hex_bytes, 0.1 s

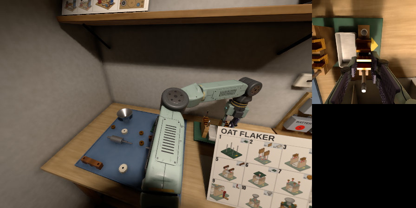R 407 438 428, 0 100 0, 96 0 -29, 29. Base. Camera 551, 0 56 83, 100 0 0

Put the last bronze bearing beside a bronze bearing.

802800822800800800CD6800800800
